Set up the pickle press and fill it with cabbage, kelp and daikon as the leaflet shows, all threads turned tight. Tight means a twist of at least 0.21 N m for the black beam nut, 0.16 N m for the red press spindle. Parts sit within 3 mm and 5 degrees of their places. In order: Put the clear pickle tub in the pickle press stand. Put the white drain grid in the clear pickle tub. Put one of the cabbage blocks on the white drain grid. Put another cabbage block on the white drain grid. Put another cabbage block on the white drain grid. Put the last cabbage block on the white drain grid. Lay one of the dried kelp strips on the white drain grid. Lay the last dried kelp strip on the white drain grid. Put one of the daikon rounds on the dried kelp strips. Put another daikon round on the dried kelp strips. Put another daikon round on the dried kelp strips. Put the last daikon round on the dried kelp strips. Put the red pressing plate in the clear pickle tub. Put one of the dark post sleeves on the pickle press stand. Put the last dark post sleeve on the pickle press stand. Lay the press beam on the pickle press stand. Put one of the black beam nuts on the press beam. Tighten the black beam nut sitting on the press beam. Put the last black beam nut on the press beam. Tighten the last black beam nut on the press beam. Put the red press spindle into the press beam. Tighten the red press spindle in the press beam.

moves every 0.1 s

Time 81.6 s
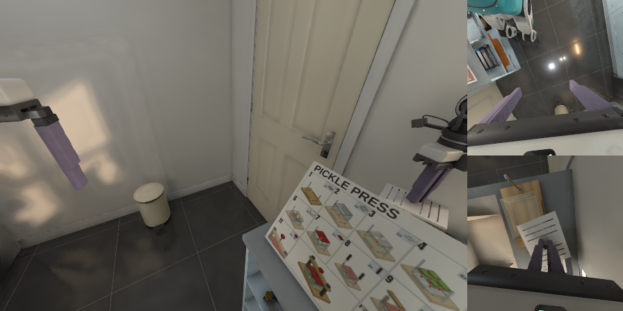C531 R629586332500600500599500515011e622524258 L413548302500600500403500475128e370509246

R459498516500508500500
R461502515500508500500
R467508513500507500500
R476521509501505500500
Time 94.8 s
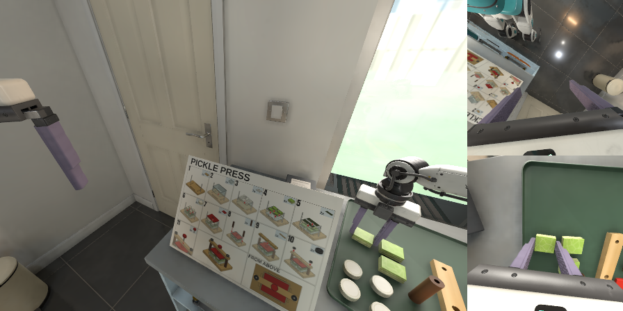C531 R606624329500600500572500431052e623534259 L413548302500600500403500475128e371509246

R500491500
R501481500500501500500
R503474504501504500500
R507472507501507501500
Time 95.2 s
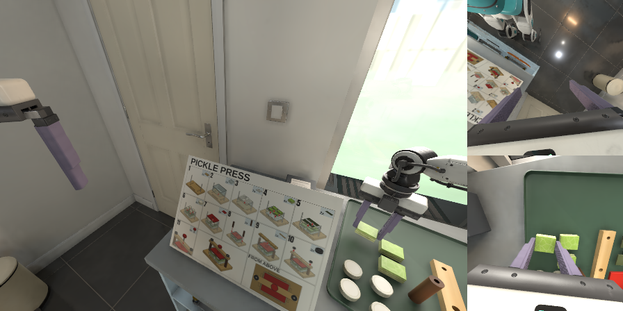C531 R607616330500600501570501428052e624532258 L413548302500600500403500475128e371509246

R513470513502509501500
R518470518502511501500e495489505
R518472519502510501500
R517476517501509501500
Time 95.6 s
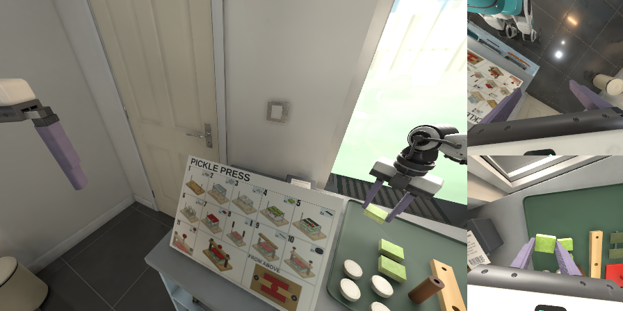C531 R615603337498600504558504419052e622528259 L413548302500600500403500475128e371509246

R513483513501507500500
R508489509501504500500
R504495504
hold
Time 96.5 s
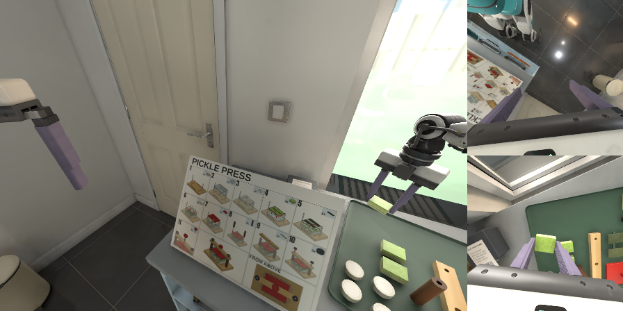C531 R618599340498600505553505416052e621527261 L413548302500600500403500475128e371509247

B500500529
R499499501 B500500541
R499500501 L499500499 B500500551
R499500501 L499500499 B500500560
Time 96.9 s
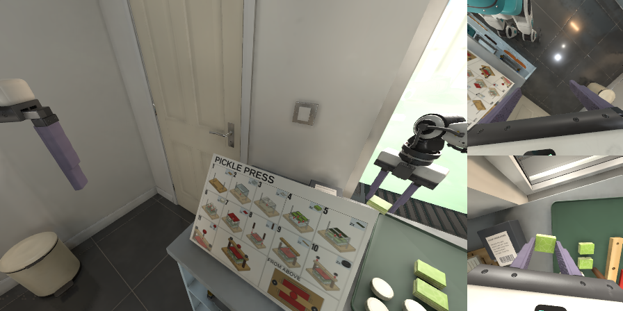C531 R618599340498600505554505416052e621527259 L413548301500600500403500475128e371509249

B500500566
L499500500 B500500571
R499500500 B500500574
B500500576
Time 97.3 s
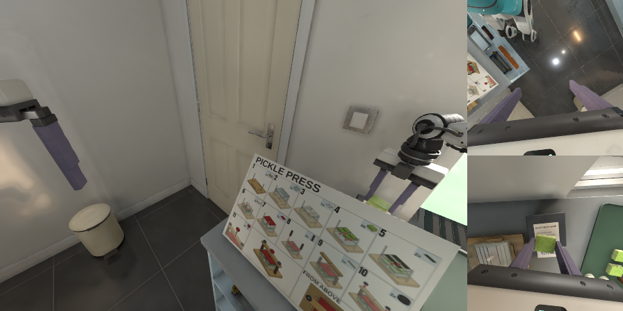C531 R618599340498600504554505416052e622527259 L413548301500600500403500475128e372510250

B500500575
L500500499 B500500572
B500500567
B500500560
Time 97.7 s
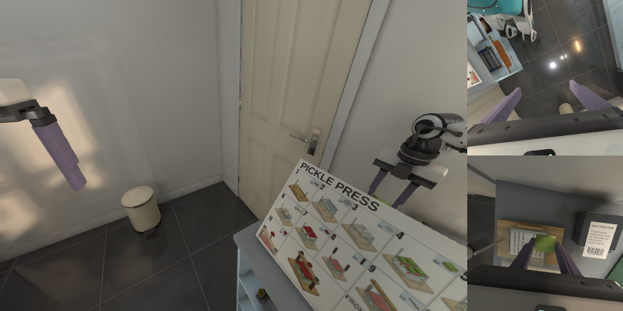C531 R618599340498600504554505416052e621527260 L413548301500600500403500475128e371510249

B500500552
R501500499 L501500501 B500500542
B500500531
B500500520
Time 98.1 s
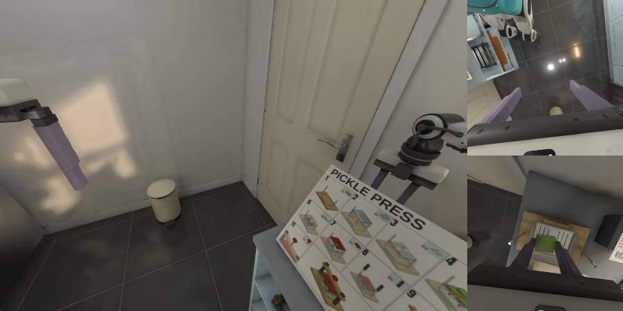C531 R618599340498600504554505416052e621527261 L413548301500600500403500475128e371510247

R501500500
R502500499 L501500501
hold
hold
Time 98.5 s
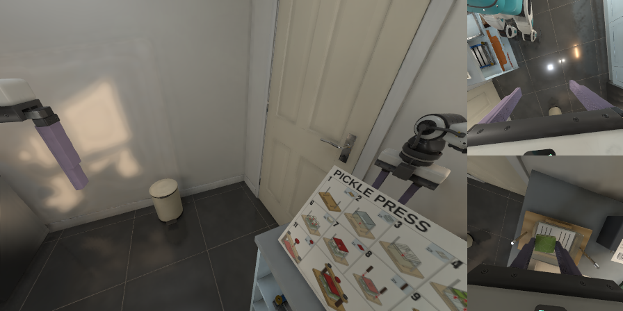C531 R618599340498600505553505416052e620527262 L413548302500600500403500475128e371509246

hold
R505501500501504501500
R511503500501508501500
R513503499501509501500
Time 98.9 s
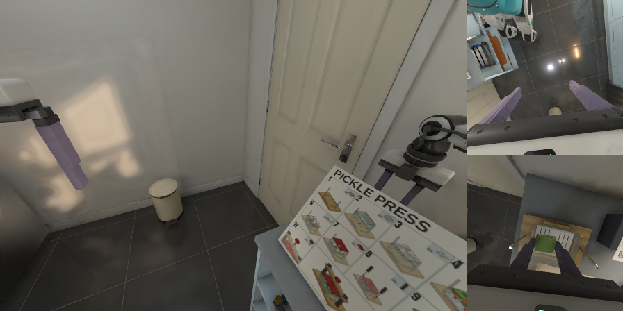C531 R621600340498600506547506412052e621528261 L413548302500600500403500475128e371509246

R510502500501508501500
R506501500500505501500
R502500500500502500500
hold
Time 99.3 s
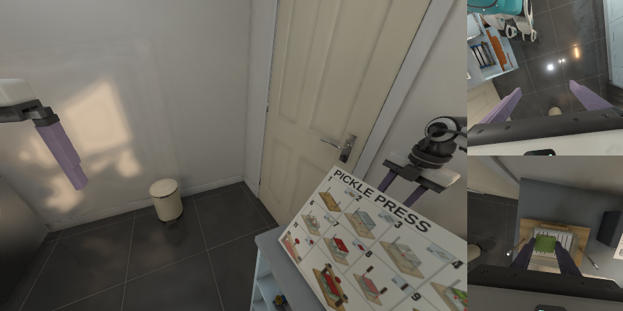C531 R623601340497600506541507409052e622528260 L413548302500600500403500475128e371509246

hold
R500500500
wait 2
R498502501500499500500
R496505502
R497508503
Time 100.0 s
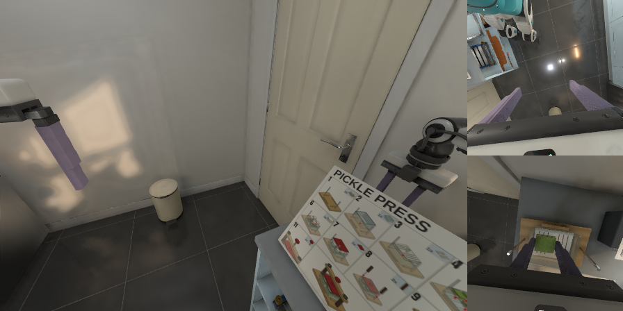C531 R623602340497600507542507409052e622529261 L413548302500600500403500475128e371509246

R499511502
R500515501
R500519501
R499522501
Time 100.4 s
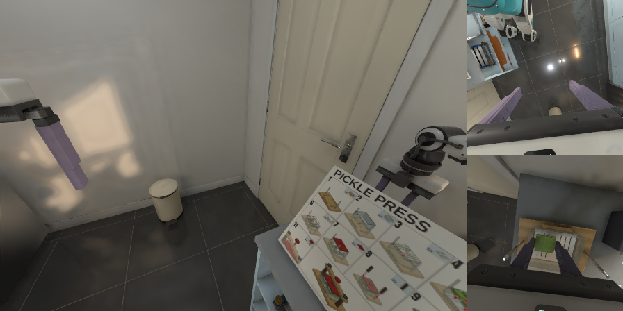C531 R622608341497600506542507409052e621531262 L413548302500600500403500475128e371509246

R499525501
R499521501
R500513501
R500506501
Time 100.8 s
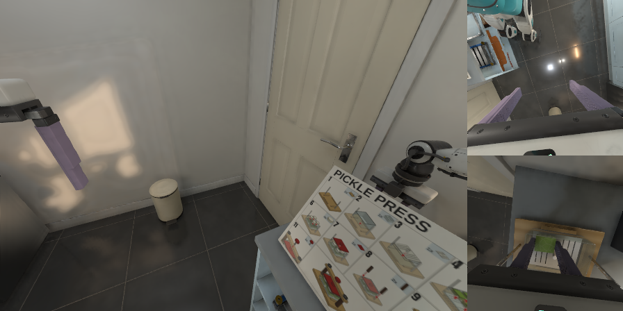C531 R622617341497600506542507409052e621534263 L413548302500600500403500475128e371509246

R500502500500500500503
hold
hold
R500499500
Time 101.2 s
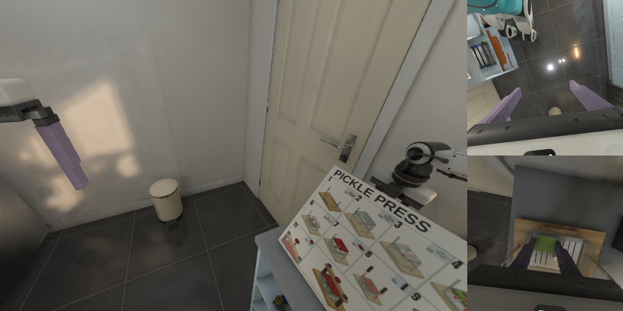C531 R622617341497600506542507409055e620535264 L413548302500600500403500475128e371509246

hold
hold
hold
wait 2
R500499500502500501500
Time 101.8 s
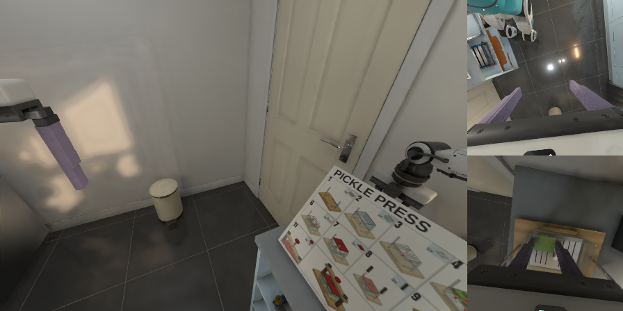C531 R622617341497600507542507410055e620535264 L413548302500600500403500475128e371509246

R500498500504500502500
R500497500505500502500
R500496500504500502500
R500497500503500502500
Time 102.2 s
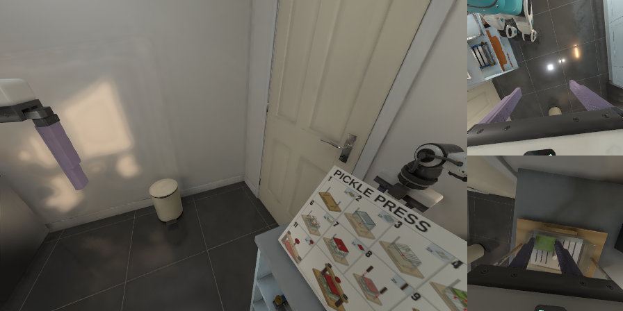C531 R622616341494599513542514410055e623535259 L413548302500600500403500475128e371509246

R500498500503500502500
R500499500502500501500
hold
hold
R500500500500500500492
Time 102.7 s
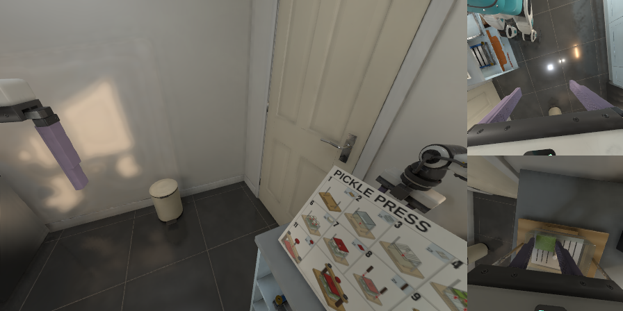C531 R622615341493599515541517411055e625535257 L413548302500600500403500475128e371509246

hold
hold
hold
hold
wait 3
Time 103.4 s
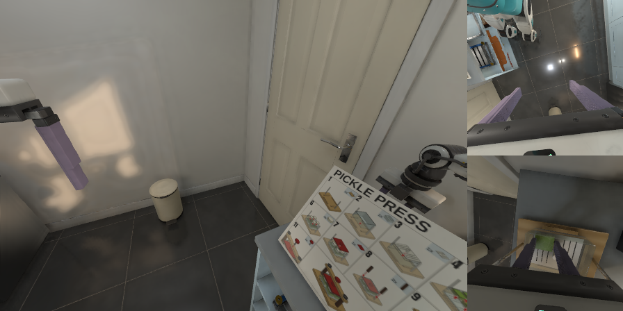C531 R622615341493599515541517411047e625535257 L413548302500600500403500475128e371509246

R501492499
R501482497
R502472495
R502469495500499500500
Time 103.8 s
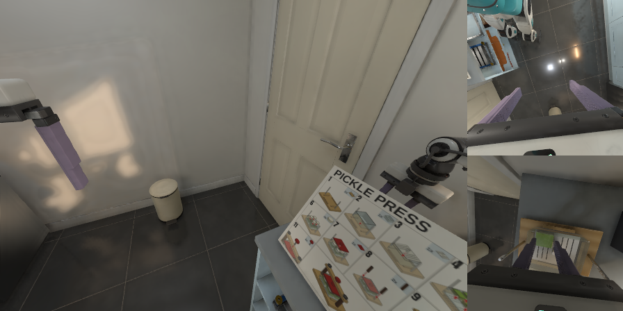C531 R622608340493599516541517411047e626533255 L413548302500600500403500475128e371509246

R499478496498494498500
R496489497497489497519
R495496499497489497500
R497498499498491498500e496494506
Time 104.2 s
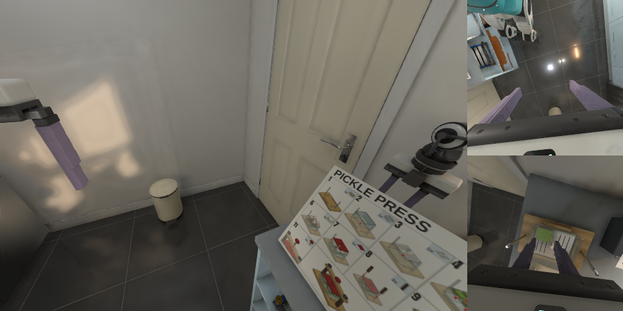C531 R621602339495599512553513416050e625530256 L413548302500600500403500475128e371509246

R499499499499495499500
hold
hold
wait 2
B500500497
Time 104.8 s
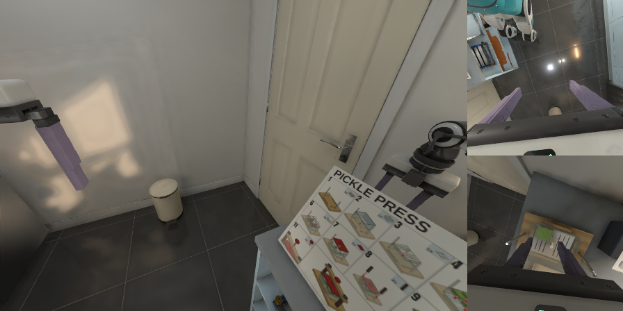C531 R621602339495599511557512418066e624529257 L413548302500600500403500475128e371509246

B500500489
R500500500 B500500478
R501500499 B500500466
L501500501 B500500456
